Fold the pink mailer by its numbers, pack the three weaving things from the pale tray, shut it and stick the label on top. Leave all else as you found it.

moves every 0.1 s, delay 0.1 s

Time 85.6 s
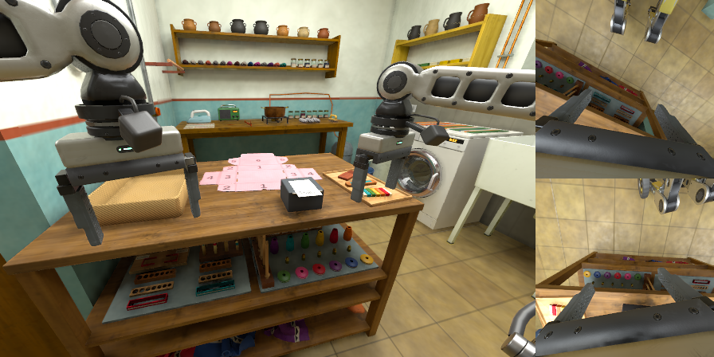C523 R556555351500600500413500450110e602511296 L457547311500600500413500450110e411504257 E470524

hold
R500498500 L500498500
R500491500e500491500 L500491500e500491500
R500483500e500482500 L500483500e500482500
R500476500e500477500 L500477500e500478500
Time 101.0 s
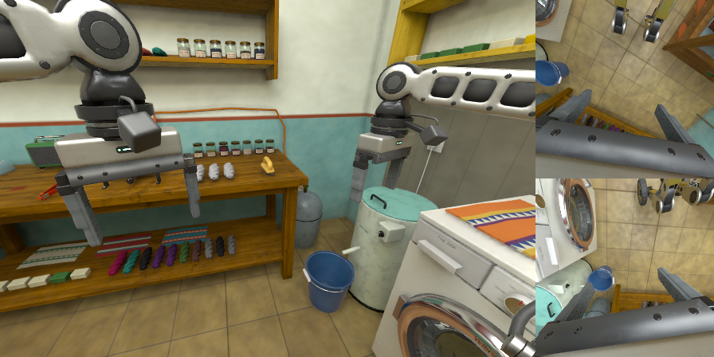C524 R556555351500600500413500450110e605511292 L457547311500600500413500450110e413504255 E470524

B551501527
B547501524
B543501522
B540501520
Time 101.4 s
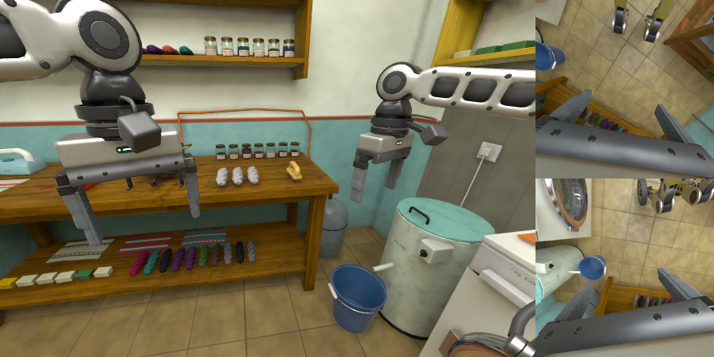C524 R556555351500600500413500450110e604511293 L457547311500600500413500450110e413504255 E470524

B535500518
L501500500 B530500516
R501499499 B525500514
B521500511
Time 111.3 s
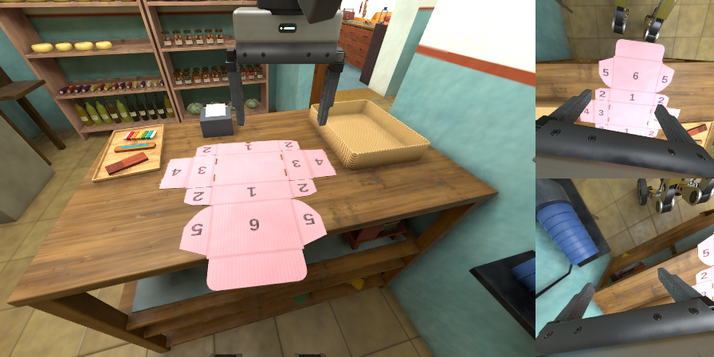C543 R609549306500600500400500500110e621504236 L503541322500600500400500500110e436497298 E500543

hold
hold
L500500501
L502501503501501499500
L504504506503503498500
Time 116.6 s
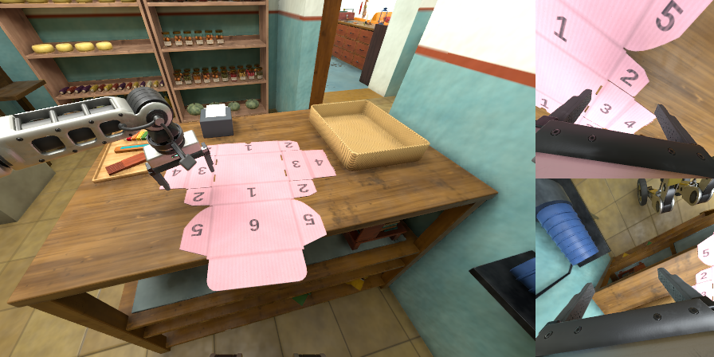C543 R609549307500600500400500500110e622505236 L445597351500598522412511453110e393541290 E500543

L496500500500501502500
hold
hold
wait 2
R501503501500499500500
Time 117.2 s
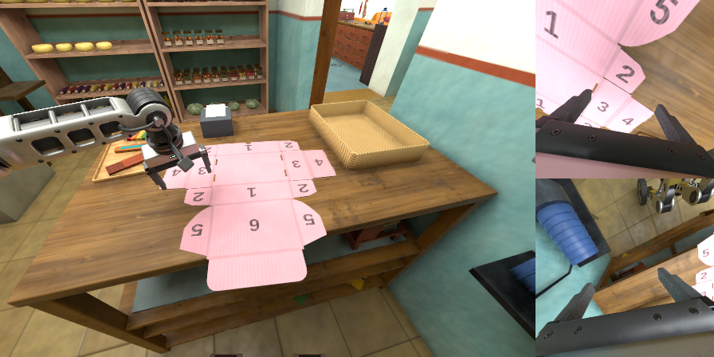C543 R609549307500600500400500500110e622505236 L444597351498597522411508455110e393541290 E500543

R503506502501498499500e500501499
R506510503502496499500e501503498
R508513504502495499500e502504499
R509518506502494498500e503506500
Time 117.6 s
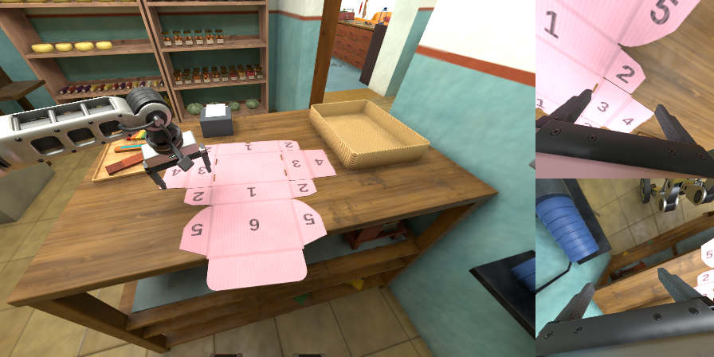C543 R611552308501600502400501496110e622505236 L444597351498597522411508455110e393541290 E500543

R510522506503492497500e503508499
R512526507503489497500e504510498
R513529507503487496500e504511500
R513532507503485495500e505514499
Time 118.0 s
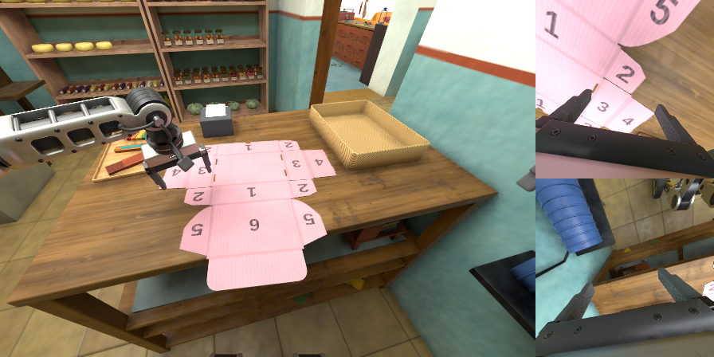C543 R615562310504600506402505482110e623509236 L444597351498597522411508455110e393541290 E500543

R511535508504483495500e505515498
R509539508504481495500e505516499
R507542509505478494500e505517498
R502543513508475493500e504517500
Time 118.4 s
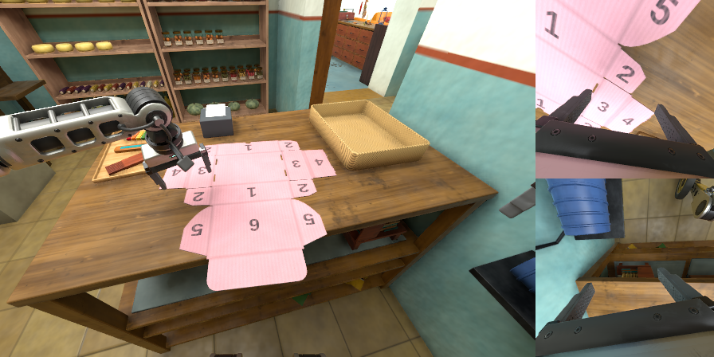C543 R620578314509599513411514457110e625515235 L444597351498597522411508455110e393541290 E500543

R495540519511473493500e504519500
R485534526515474494500e504521501
R475525531519475496500e503520502
R465515534522474498500e502520503
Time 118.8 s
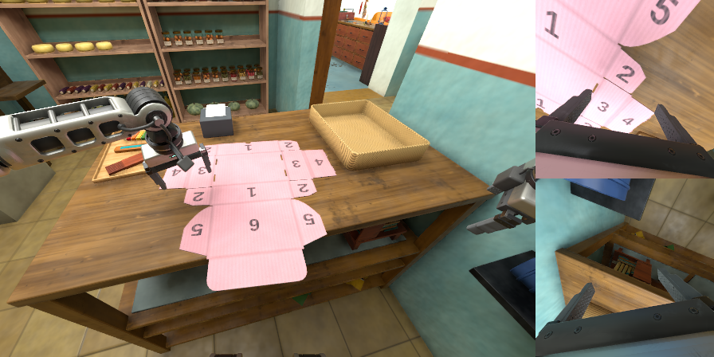C543 R617593321510594532432530433110e627524236 L444597351498597522411508454110e393541290 E500543

R456506535524473498500
R450497537527472498500
R448487538530470496500
R451477539533469492500
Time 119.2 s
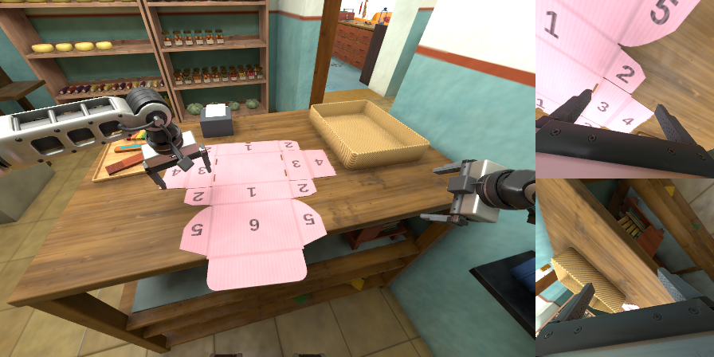C543 R596596339490573568468562428110e628533237 L444597351498597522411508454110e393541290 E500543

R456471537534470487500e498526512
R460467535535471483500e496525516
R459464531536472480500e495522519
R455467523536473478500
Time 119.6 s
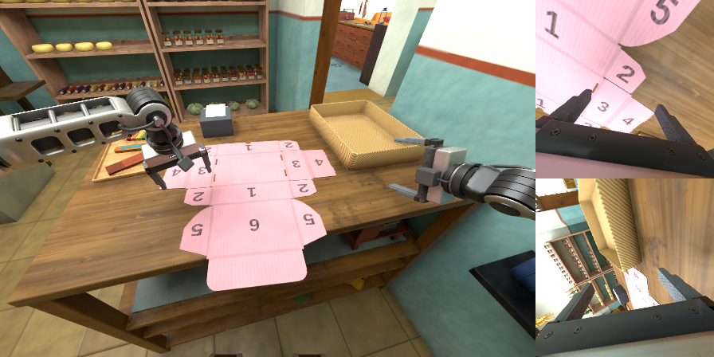C543 R577583354466537586512593464110e627544243 L444597351498597522411508454110e393541290 E500543

R450469515535472477500
R446474507535472475500
R443479501535472474500
R440488493535471473500e486515529
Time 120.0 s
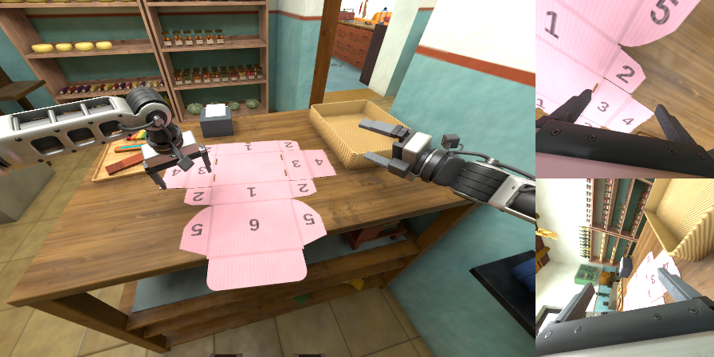C543 R554571360438510578548584527110e624553253 L444597351498597522411508454110e393541290 E500543

R441495487534471473500e485513528
R444503483533471472500e484509529
R448510481533471472500
R454518480532471471500
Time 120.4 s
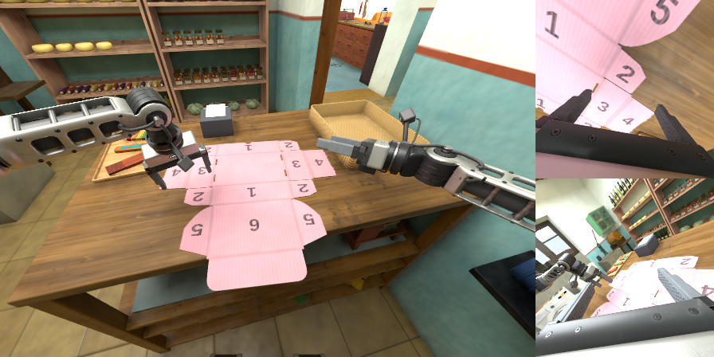C543 R529570354413508548548533581110e617558265 L444597351498597522411508454110e393541290 E500543

R461523480530471471500
R469527482528472471500
R478530486527473471500
R486531490526474470500e481495524
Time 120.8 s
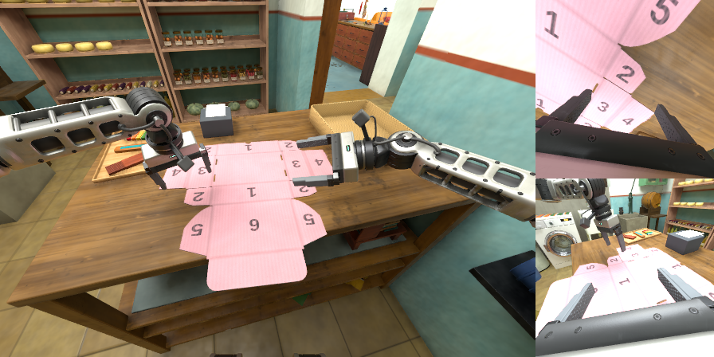C543 R515579346407530520516483597110e610557278 L444597351498597522411508454110e393541290 E500543

R494531495524475470500
R500529500522476471500
R506525505520477472500
R511521509518480473500
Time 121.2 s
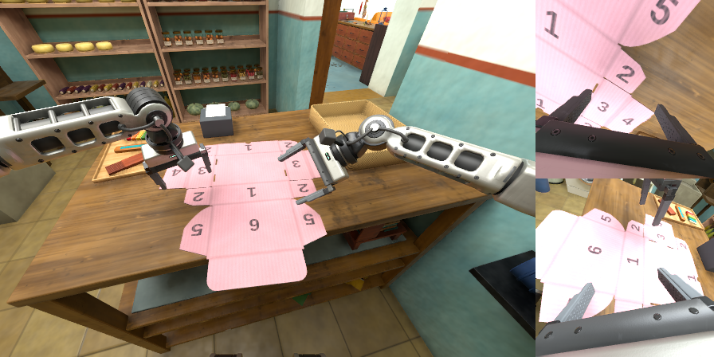C543 R511592344423564504465453581110e601554288 L444597351498597522411508454110e393541290 E500543

R514516512516482474500e483488516
R516511514515484475500e484489514
R517507516514486476500e485490512
R517502517512487478500e485490511
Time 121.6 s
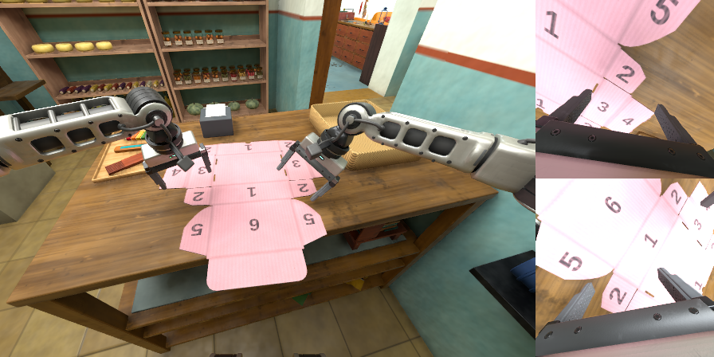C543 R517599349453588505427458554110e594548295 L444597351498597522411508454110e393541290 E500543

R517499516510489480500e486490510
R515497515509491482500e488491508
R514496514508493484500
R512495512506494487500
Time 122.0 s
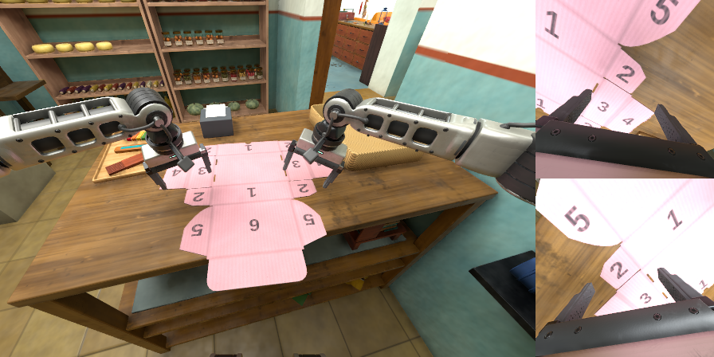C543 R525599357483597516408478532110e588545299 L444597351498597522411508454110e393541290 E500543

R509494510505496490500
R507496507504497492500
R505497505503498494500
hold
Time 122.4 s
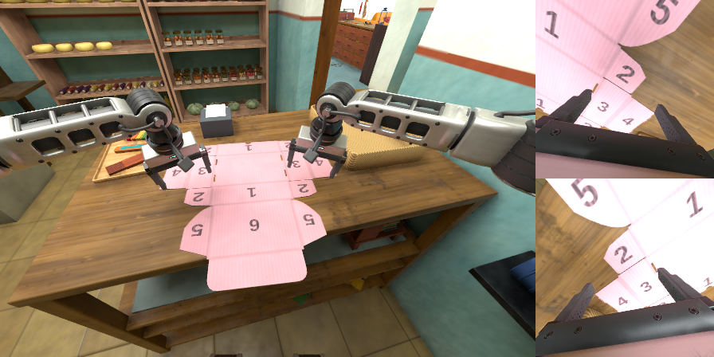C543 R528597360495598521404489526110e586541301 L444597351498597522411508454110e393541290 E500543

R500499501
hold
hold
hold
R499511500500500500460 L499510501500500500460
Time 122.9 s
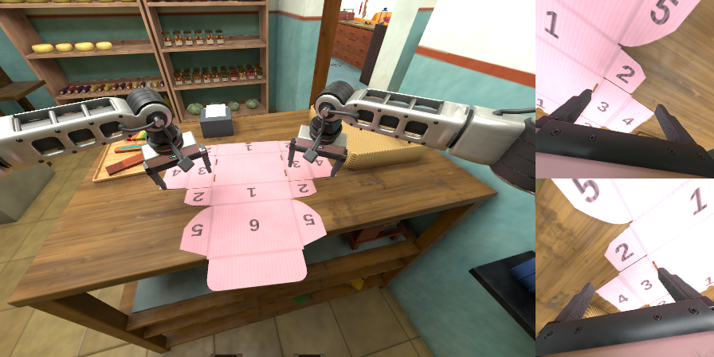C543 R529597361497597522404492525110e585541301 L444597351498597522411508455110e393541290 E500543

R499521501500500500460 L499520502500500500460
R499524501500500500460 L499524502500499500467
R499521501500500500482 L500521502
R499518500 L500518500
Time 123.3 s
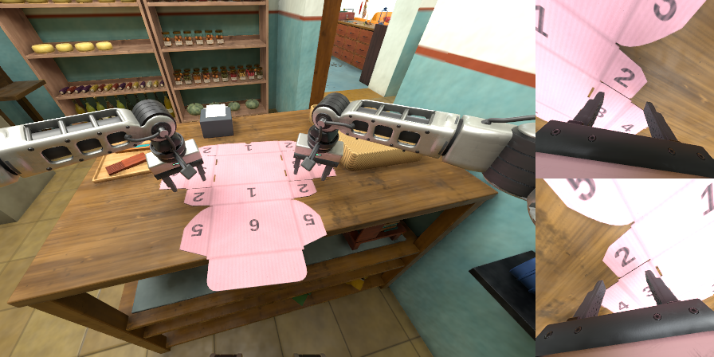C543 R528604361497597522404492525069e584544301 L443604352498597522412508454060e393544290 E500543

R499513500 L501513500
R497507500 L503507500
R495502500 L505502501
R493500499 L506500501
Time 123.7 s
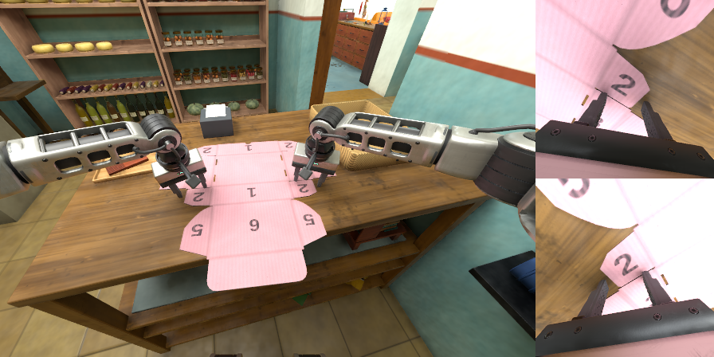C543 R528609361498597522404492525061e583547302 L444610352498597522412509454060e394546290 E500543

R493500499 L506500501
hold
L503499500
R497498498 L503498499
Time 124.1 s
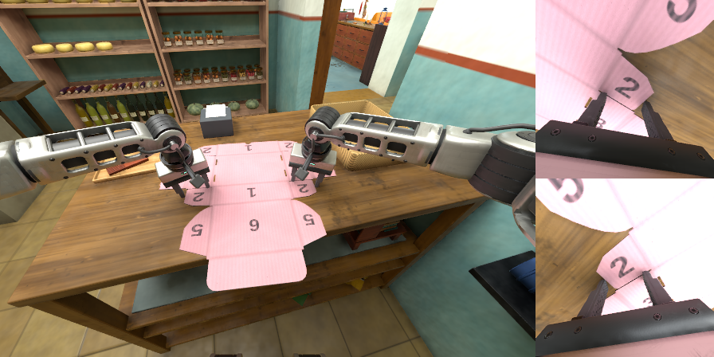C543 R526610361498597522404492525061e582547302 L446610353497597522412508454061e396547291 E500543

R497497495 L503496496
R497497488 L503496488
R497497481 L503497481
R497498476 L502499476
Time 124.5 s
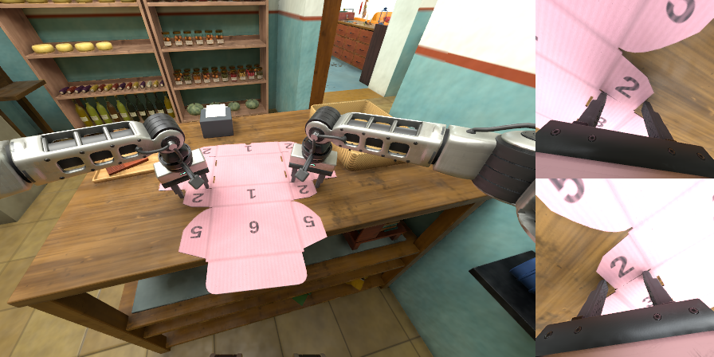C543 R526609359498597522404492525061e583546302 L446609350497597522412508454061e394546290 E500543

R497499473 L502500474
R497500472 L502500472
R498500472 L503500472
R498500472 L503500472
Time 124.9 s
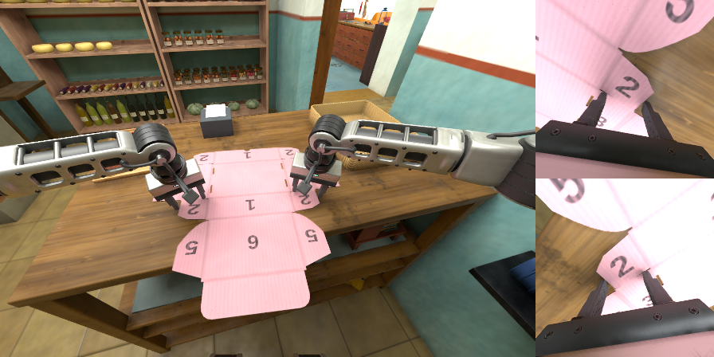C543 R526608348498597523404492525061e588546299 L445608339497597523412508454061e389546285 E500543

R497500472 L502500472
R497499472 L502500472
R497499472 L502500472
R498500472 L503500472
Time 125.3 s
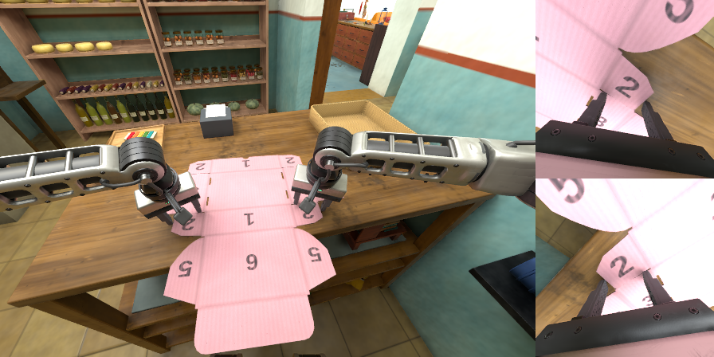C543 R526608337498597523403492525061e593546296 L445608328497597523412508454061e385546280 E500543

R498500474 L502500474
R499500483 L501500484
R500500494 L499500494
R504499500 L496500498
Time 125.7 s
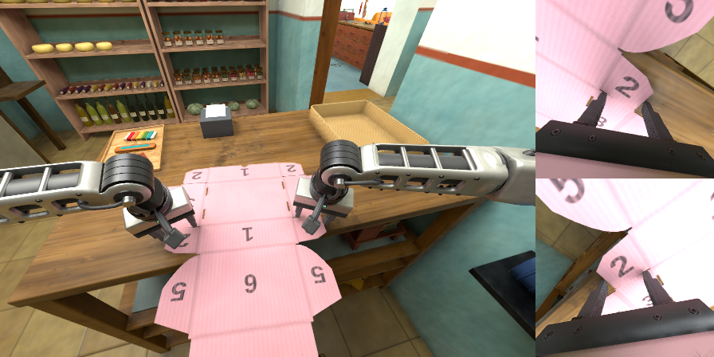C543 R526608327498597523403492525061e596547294 L445608318497597523412508454061e382546276 E500543

R507496500499500501540 L493497499500499499526
R503485500499501501500 L495485500500497499500
R494476499499503501500 L499474504500493500500
R481480497497507504500 L502478510500477501500
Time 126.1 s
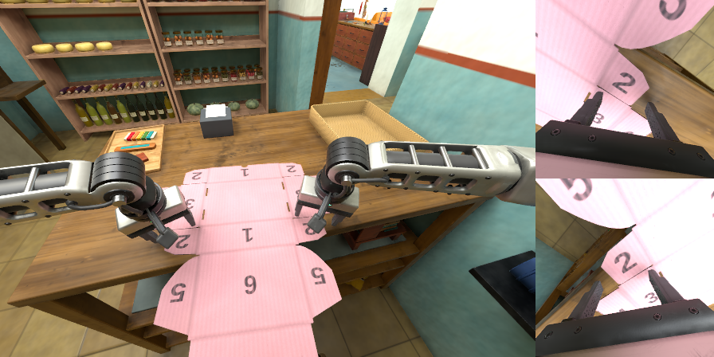C543 R527606327497598522404491526095e598545293 L443606318498597523413509452086e380545274 E500543

R470490495494511506500 L504488516499461501500e519497527
R465496495492514507500 L505494520500454500500e523498529
R463498495492515508500 L505494520500452500500
R462498494493514508500 L505494519500452501500
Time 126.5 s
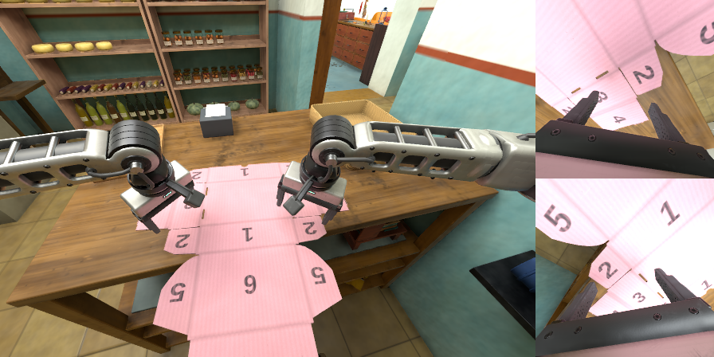C543 R516599325492599515410487541100e590544298 L445598324487597518445508417087e387542283 E500543

R462498494493514508500 L506495520500452501500
R463498494493514508500 L506496520500452501500
R463498494493514508500 L505497520500453501500e522496517
R463498494492514507500 L505497520500453501500e522491516
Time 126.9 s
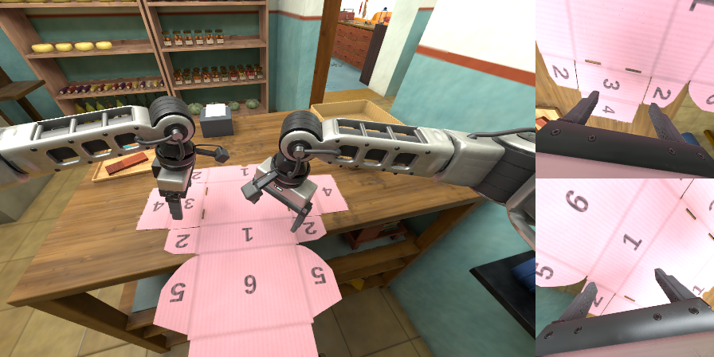C543 R500598322483598507423482561100e580548303 L447596332477597504515507401087e398544293 E500543

R463498494492514507500 L505497520500452500500e519489513
R463498494493514508500 L505498519500452500500e518491511
R463498494493514508500 L505498520500453500500e519497510
R463497494493514508500 L506498520500453500500e518499509
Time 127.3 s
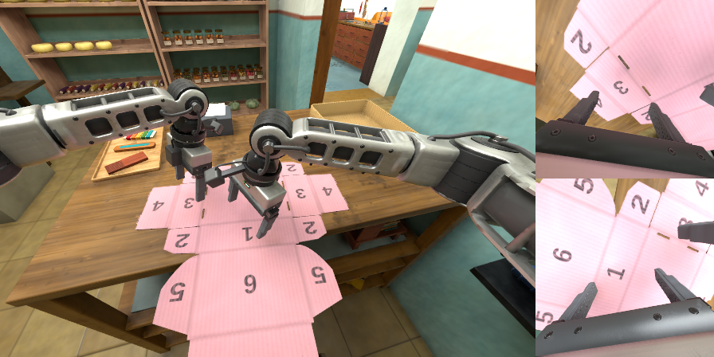C543 R484597320473596500439483578100e569551305 L449595341480597486576506435087e407539300 E500543

R462498495493514508500 L506500520500453500500e517501508
R463499494493514508500 L505500520500453501500e516503507
R463497494493515508500 L505500520500452500500e514504506
R463497494493515508500 L505501520500452500500
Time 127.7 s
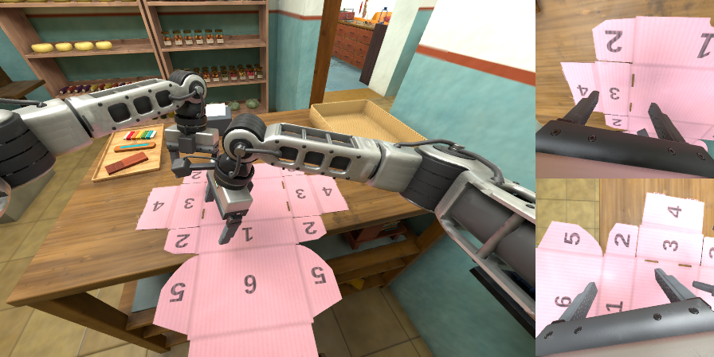C543 R467597317462592497459486590100e559555306 L452595350494597476600507500087e415540303 E500543

R463498494493514507500 L505502520500453500500
R463498494493514507500 L506503520500453499500
R466498494494513507500 L505503520500452499500
R479498497496508505500 L505503520500452500500
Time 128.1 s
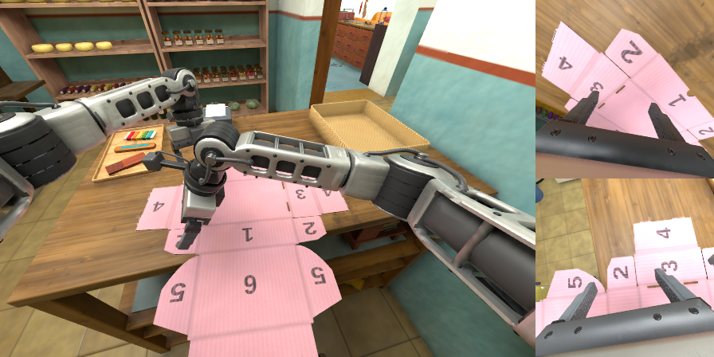C543 R451596315451587496481494598100e548558305 L454596358512597477575506566087e419542305 E500543

R493499499 L506503520500453500500
L506503520500453499500
L504503518500455499500
L502502511500472500500
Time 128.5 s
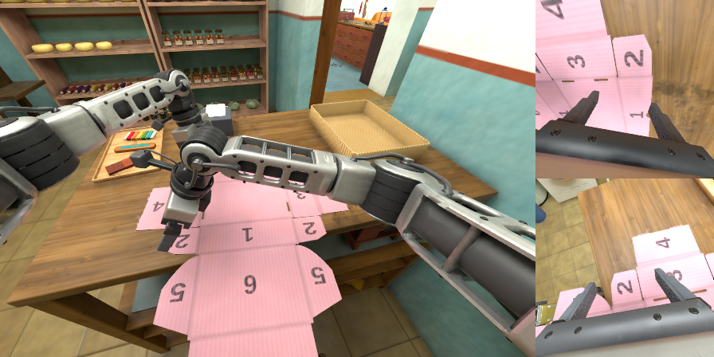C543 R445595314447585497489497599100e545559304 L456597366524596488522506597087e419543304 E500543

L501500504500490500500
hold
hold
R500513501 L499511501
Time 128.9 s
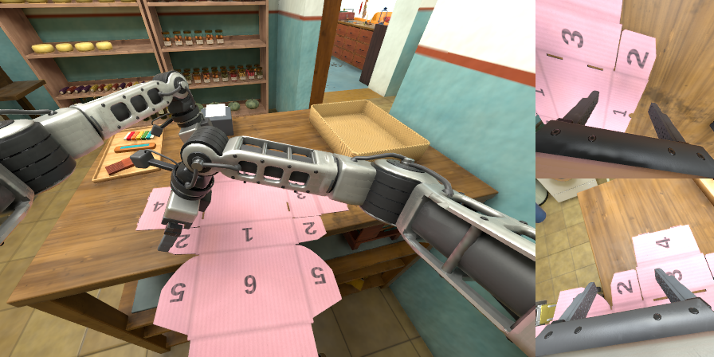C543 R446595314447585497489496599100e545559304 L457597370527596497488507599087e418544304 E500543

R499525502 L499522502
R499527502 L499525501
R499522501 L499520500
R500517501 L500516499
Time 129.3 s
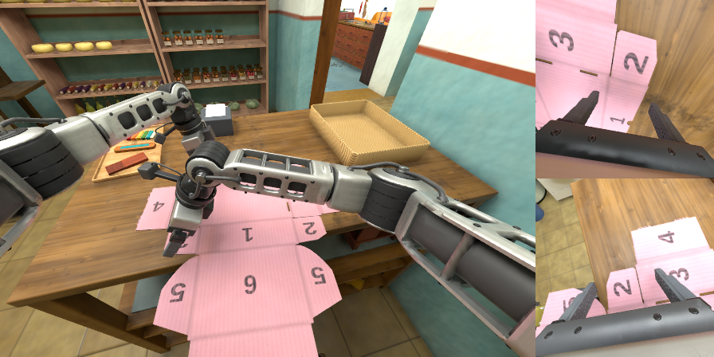C543 R445603314447585497488497599100e545563303 L457604370527596497488507599087e419547304 E500543

R500512502 L501513498
R500508506 L501506494
R499505509 L501502490
L500501492500500500500
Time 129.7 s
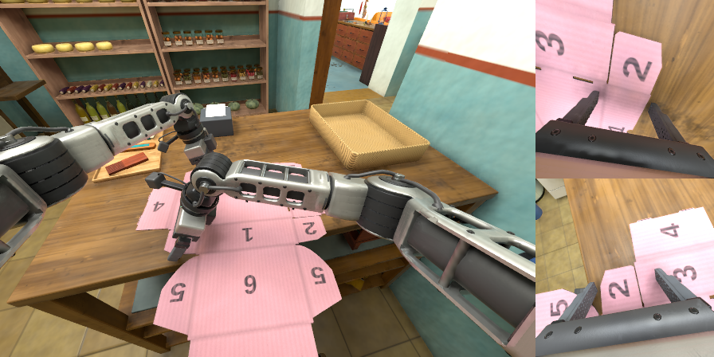C543 R445609315447585496488497599101e545565302 L457609369527596497488506599087e418549303 E500543

R500504506
L500497497
L500493497
L500490497
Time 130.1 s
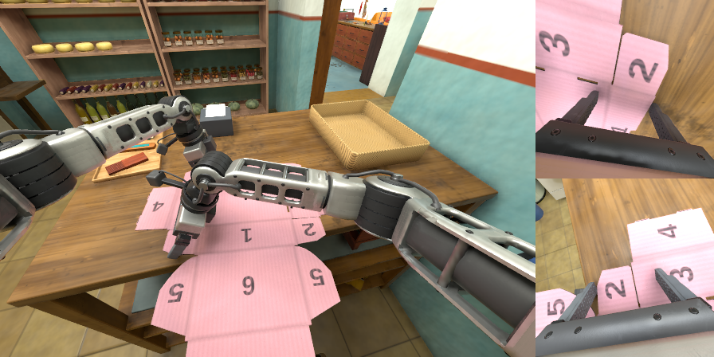C543 R445609316446584496488497599101e544565302 L457609368527596499488505599088e416549302 E500543

L500489496
L500487494
L501486492
L501486490
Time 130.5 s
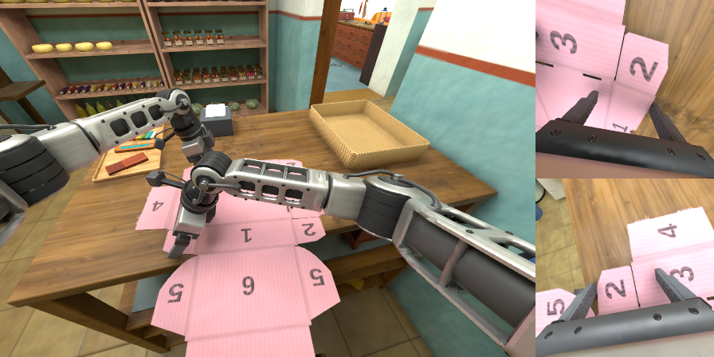C543 R444609316446584497488496599101e544565302 L457604367527596499488504599089e414547302 E500543

L501487488
L501488486497500500506
L501491485498500500490
R502504503 L501498488501500500500
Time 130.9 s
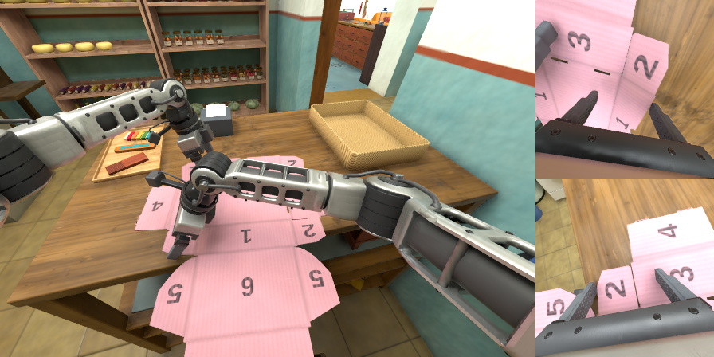C543 R444609316446584497489497599101e544565302 L458598364527596500488504599089e410545301 E500543

R502504501 L501506492502500501460
L500508495501500501460
L501513491496500501460
L500515491494500500460
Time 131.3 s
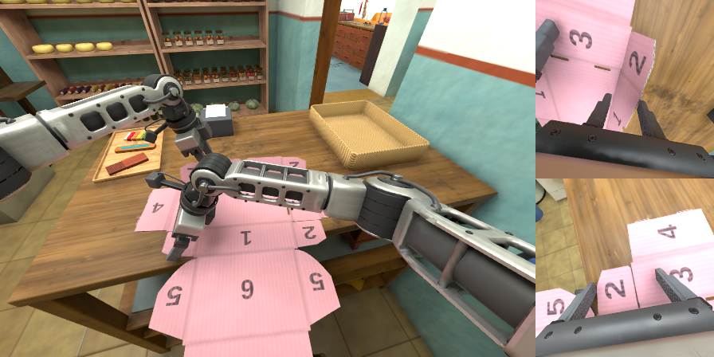C543 R444609316446584496489497599102e544566302 L458595364526596508488495599046e405544299 E500543

L500515490493501500460
L500521488492501501482
hold
R502504504
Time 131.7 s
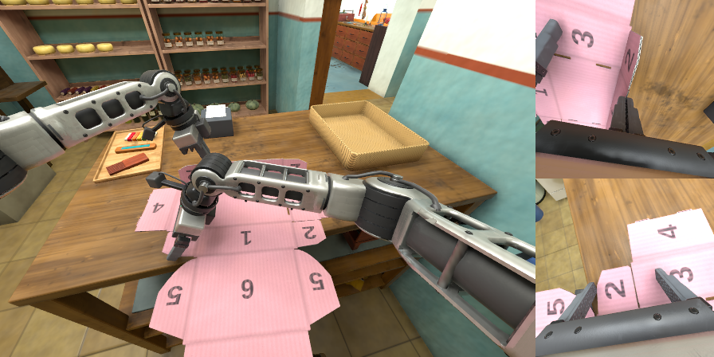C543 R444609316446584496489497599102e544566302 L458592364527596508487495599002e405543299 E500543

hold
hold
L501515493496502501511
L502509493496503501500
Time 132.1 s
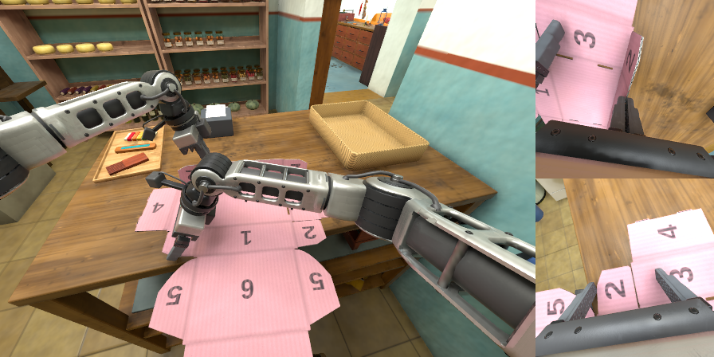C543 R444609316446584496489497599102e544566302 L458593364527596507488497599003e405543299 E500543

L502505493
L502503491
L502508492
R502504504 L501513496
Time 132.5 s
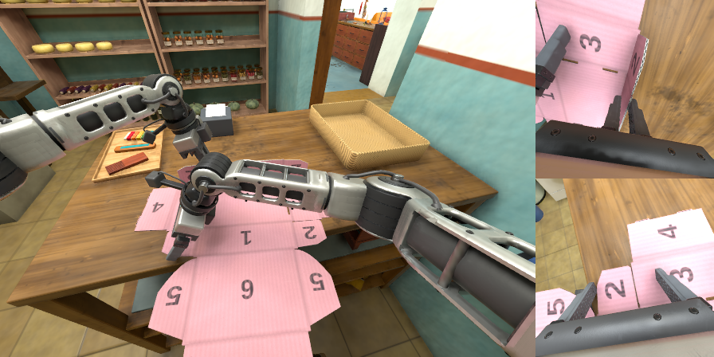C543 R445609316446584496489497599102e545565302 L459595360526596504490499599014e405544298 E500543

L500510499
L500505501499500500486
hold
L500502500
